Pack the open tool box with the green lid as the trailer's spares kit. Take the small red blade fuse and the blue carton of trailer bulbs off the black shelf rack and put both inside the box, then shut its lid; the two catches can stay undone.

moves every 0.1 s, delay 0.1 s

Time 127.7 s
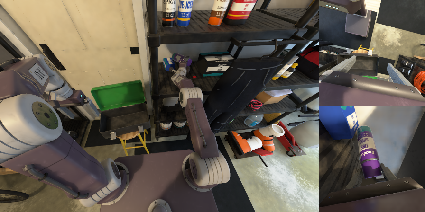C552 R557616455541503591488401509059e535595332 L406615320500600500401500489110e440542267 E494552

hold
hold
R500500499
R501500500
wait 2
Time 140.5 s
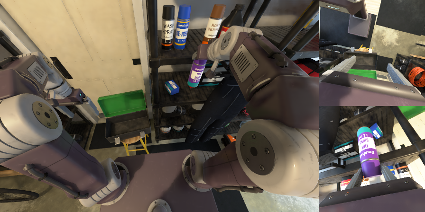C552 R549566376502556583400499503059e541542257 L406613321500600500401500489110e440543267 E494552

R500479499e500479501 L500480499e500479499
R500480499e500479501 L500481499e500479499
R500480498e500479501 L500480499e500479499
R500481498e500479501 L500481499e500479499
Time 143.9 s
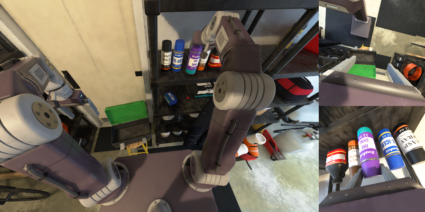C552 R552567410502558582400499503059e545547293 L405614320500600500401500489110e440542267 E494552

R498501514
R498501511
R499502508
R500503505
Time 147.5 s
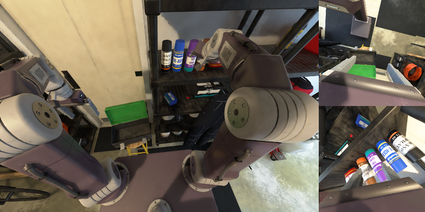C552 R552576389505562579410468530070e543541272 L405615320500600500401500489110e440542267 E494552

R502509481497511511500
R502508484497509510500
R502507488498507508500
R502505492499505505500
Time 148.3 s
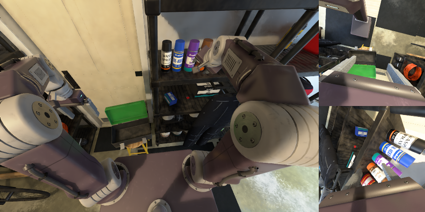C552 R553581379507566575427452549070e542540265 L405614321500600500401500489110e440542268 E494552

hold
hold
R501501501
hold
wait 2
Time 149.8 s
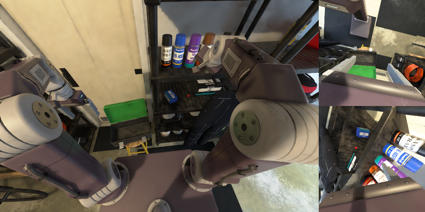C552 R553581380507566574427452549070e542539266 L406615321500600500401500489110e440541268 E494552

R501527499e500521501 L500526499e500521500
R500525499e500521501 L500525500e500521499
R500523499e500521501 L501524499e501521499
R500522499e500521501 L501523499e501521499
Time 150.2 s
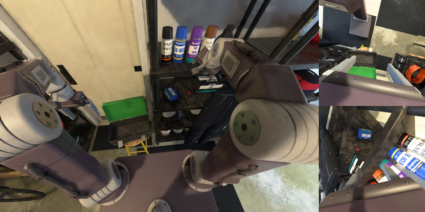C552 R553583380507567574427452549070e542539266 L405616321500600500401500489110e440541268 E494552

R501522499e500521501 L500522499e501521499
R501522499e500521501 L500522499e500521499
R500521499e500521501 L501521499e501521499
R500522499e500521501 L501522500e501521499
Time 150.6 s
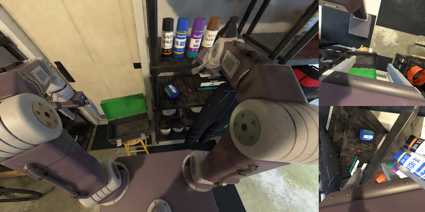C552 R553583380507566574427452549070e542539266 L405616321500600500401500489110e440541268 E494552

R500522499e500521501 L500521500e501521499
R501523500e500521501 L500523499e500521499
R501522500e500521501 L500522499e501521499
R500521499e500521501 L501521499e501521499
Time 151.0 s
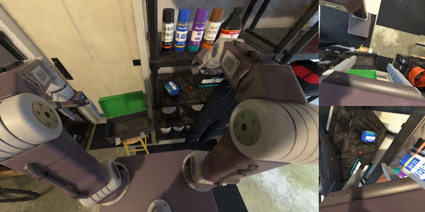C552 R553583380507566574427452549070e542539266 L405616321500600500401500489110e440541268 E494552

R500522499e500521500 L501522499e501521499
R500523499e500521501 L500523499e501521499
R501522499e500521501 L500522499e500521499
R500523499e500521501 L500522500e501521499
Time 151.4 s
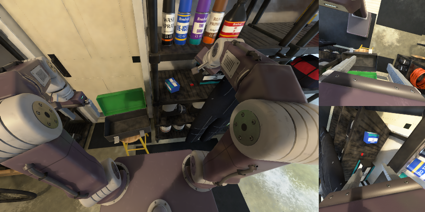C552 R553583380507566574427452549070e542539266 L405616321500600500401500489110e440541268 E494552

R500522499e500521501 L501522500e501521499
R500523499e500521501 L501523499e501521499
R501522499e500521501 L500522499e501521499
R501522499e500521501 L500522499e500521499
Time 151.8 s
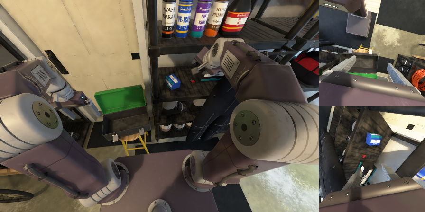C552 R553583380507567574427452549070e542539266 L406616321500600500401500489110e440541268 E494552

R500522499e500521501 L500523499e501521499
R500522499e500521501 L501522499e501521499
R500521500e500521501 L501521500e501521499
R500523500e500521501 L500522500e501521499
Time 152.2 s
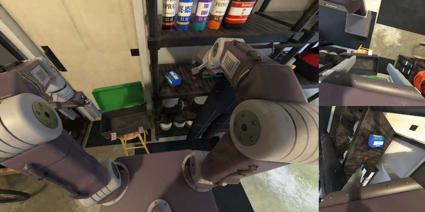C552 R553582380507566574427452549070e542539266 L406616321500600500401500489110e440541268 E494552

R500523499e500521501 L500522499e500521499
R501523499e500521501 L500522499e501521499
R501522499e500521501 L500522499e501521499
R500522499e500521501 L501523500e501521499
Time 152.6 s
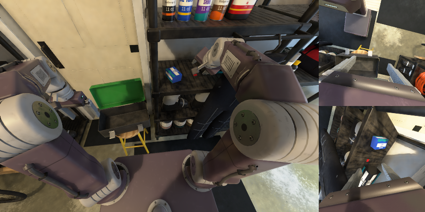C552 R553583380507566574427452549070e542539266 L405616321500600500401500489110e440541268 E494552

R500522499e500521501 L501522500e501521499
R500522499e500521501 L500522499e501521499
R500522499e500521501 L500522499e501521499
R500519499e500521501 L500520499e501521499
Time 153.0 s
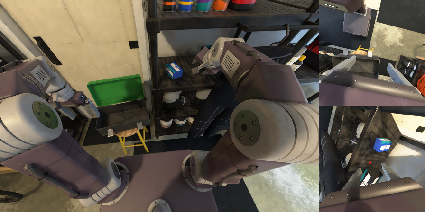C552 R553582380507566574427452549070e542539266 L405616321500600500401500489110e440541268 E494552

R501516500e500521502 L501516500e501520499
R501513500e500515502 L500512500e501515499
R500509499e500509501 L500508500e501508499
R500505499 L500505499
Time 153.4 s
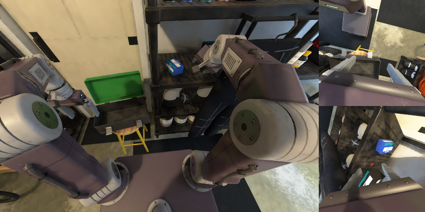C552 R553581380507566574427452549070e542540266 L405614321500600500401500489110e440542268 E494552

hold
hold
hold
R503504505500505506485
R505507512500511513500
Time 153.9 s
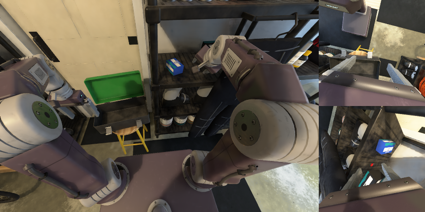C552 R553581380507566574427452549070e542540266 L405615321500600500401500489110e440542268 E494552

R508510518501515518500
R509511522502518521500
R510512524502521524500
R511513526502523526500
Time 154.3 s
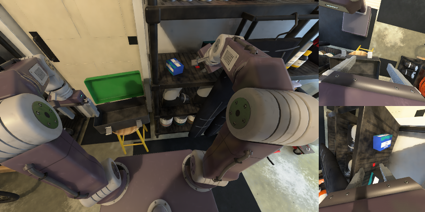C552 R556584387506567574453437561055e543541274 L405615321500600500401500489110e440542268 E494552

R512514528502524526500
R512514528502524526500
R511513528502524527500
R511513527503523527500
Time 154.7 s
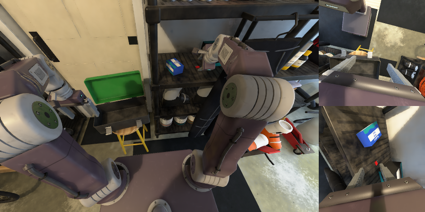C552 R561589399505568573503427568055e546544286 L405615321500600500401500489110e440542268 E494552

R511513527503523527500
R512513528503524527500
R512514528503524527500
R511514528503523527500
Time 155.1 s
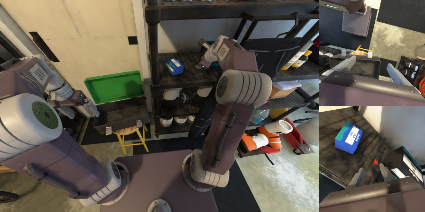C552 R565595411503568573554437556055e550550299 L405615321500600500401500489110e440542268 E494552

R511514528503523526500
R511515527503522526500
R509515525503519524500
R508515522502516521500
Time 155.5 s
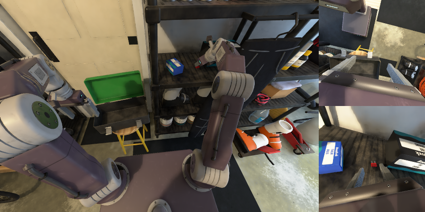C552 R570601424501567574589466529055e554560311 L405615321500600500401500489110e440542267 E494552

R506514518502513516500
R504512514502510512500
R502507507501505507500
hold
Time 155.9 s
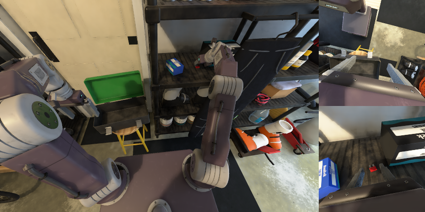C552 R573607432499566575599490510055e557570319 L405615320500600500401500489110e440542267 E494552

hold
R499501498
R499502499501500500500
R500506504501502502500
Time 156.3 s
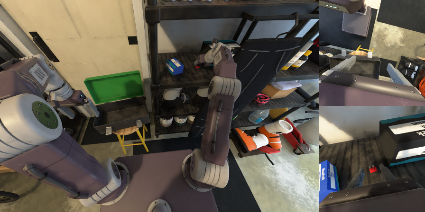C552 R573607433499566575599492509055e558572321 L405615320500600500401500489110e440542267 E494552

R501509508502504505500
R501514510502503505500
R501516509501502504500
R500514506
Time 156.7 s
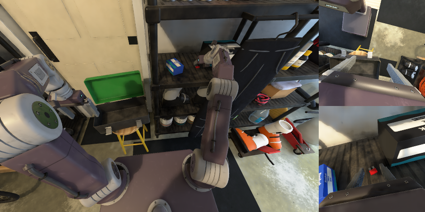C552 R573611437498564577600497505055e558576323 L405615320500600500401500489110e440542267 E494552

R500511504
R499509502
R499507501501500500460
R499505500501500500460
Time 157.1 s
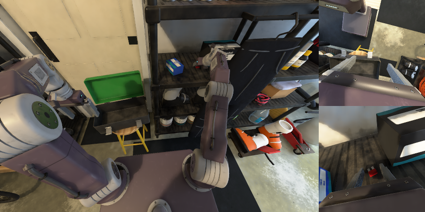C552 R573616440498564577600499504055e559582326 L405615320500600500401500489110e440542267 E494552

R500503498500500500460
R500502497500500500460
R500501498500500500490
R500501498500500500490
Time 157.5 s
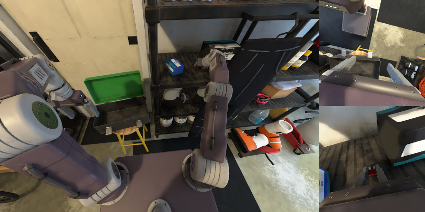C552 R573617440497564577600499504027e559582326 L405615320500600500401500489110e440542267 E494552

R499501498500500500490
R499501497
hold
hold
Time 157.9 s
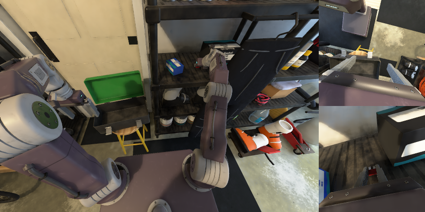C552 R573617440497564577600499504027e559583327 L405615320500600500401500489110e440542267 E494552

hold
hold
R500494497
R498486495500498498500
R493482490500493492500
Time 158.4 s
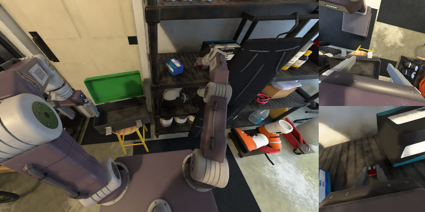C552 R573615440497564577600499504027e559584327 L405615320500600500401500489110e440542267 E494552

R488483484499488486500
R484485479499485482500
R481490476499483480500
R481494474499482479500
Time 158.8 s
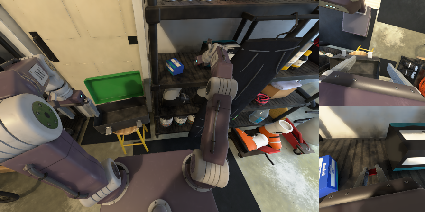C552 R568607434498565576595477522027e556573322 L405615320500600500401500489110e440542267 E494552

R481496474498482479500
R481498475499482480500
R481499475499482480500
R480499474499482480500
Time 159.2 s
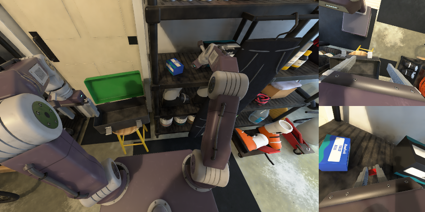C552 R560605424498566575574450545027e551560311 L405615320500600500401500489110e440542267 E494552

R480499474499481480500
R480500474499481480500
R481501475499481480500
R480502475499481481500
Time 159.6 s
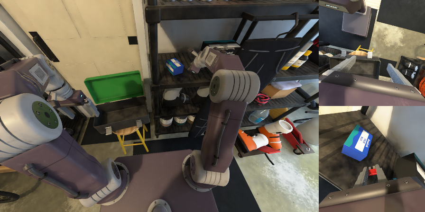C552 R552604414498567574541433562027e547551301 L405615321500600500401500489110e440542268 E494552

R480502475499480481500
R480501475499480481500
R480502475499480481500
R480503475500480481500
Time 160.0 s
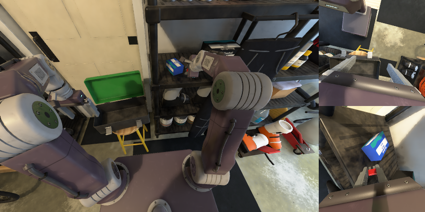C552 R543605403496568573500427568027e544546292 L405615321500600500401500489110e440542268 E494552

R480503476500480482500
R480504476499480482500
R480505476499479482500
R480506477499479483500
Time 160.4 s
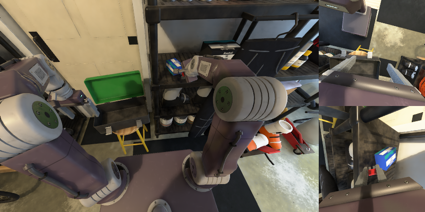C552 R534606393494569572460432562027e542543284 L405615321500600500401500489110e440542268 E494552

R479506478500479483500 L501501499
R479508480500479483500
R480510481499479483500
R480511482499478483500
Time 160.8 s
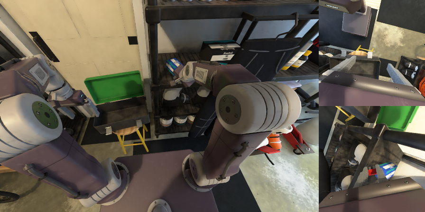C552 R525608384490571569427447544027e541542277 L406615321500600500401500489110e440542268 E494552

R479512482500478484500
R478514484500478484500
R479515486500478484500
R479516487500478485500
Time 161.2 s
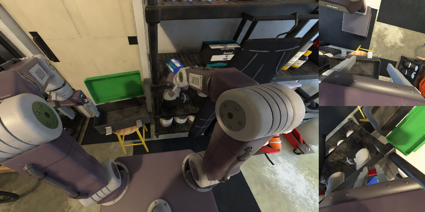C552 R516613377486574565406469516027e540541275 L406615321500600500401500489110e440542268 E494552

R478517488500478485500
R478517489500477485500
R478517489500477485500
R478518490500477486500
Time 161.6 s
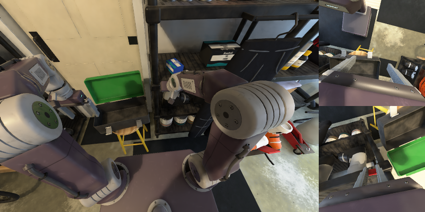C552 R507620372483578561402491483027e538542276 L406615321500600500401500489110e440542268 E494552

R478519492501477486500
R478518493501477486500
R478518493501477486500
R477519494501476487500
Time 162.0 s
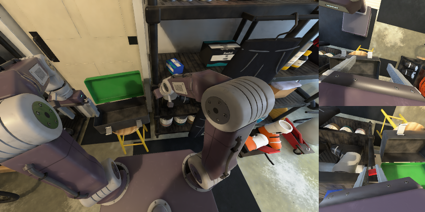C552 R498627369480581555414513451027e535543281 L406615321500600500401500489110e440542268 E494552

R478519495502476487500
R478519497502476487500
R478518498503476487500
R478518499503477487500
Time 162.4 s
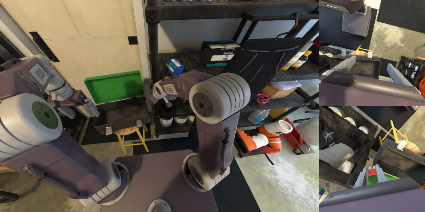C552 R488635368479584549441529425027e530545287 L406615321500600500401500489110e440542268 E494552

R479518500503477487500
R479518501503476487500
R479518502504476487500
R479518503505476488500
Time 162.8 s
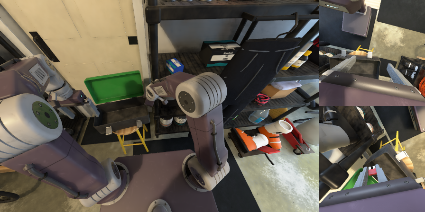C552 R478643368479587545478541412027e523549293 L406615321500600500401500489110e440542268 E494552

R480518504505477488500
R480518504504477487500
R480518505504476487500
R480518505505476487500
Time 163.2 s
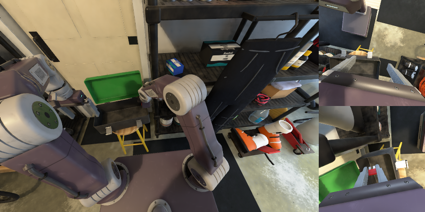C552 R469650370481588543519547414027e516555299 L406615321500600500401500489110e440542268 E494552

R481518505506477487500
R481517506506477488500
R481517507505476488500
R482518508505476487500
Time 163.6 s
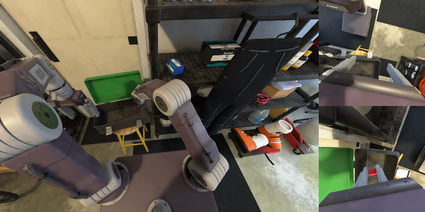C552 R461658373483588543556545430027e508563303 L406615321500600500401500489110e440542268 E494552

R482519508506477487500
R482519508506477488500
R482518508506476488500
R483519509506476488500
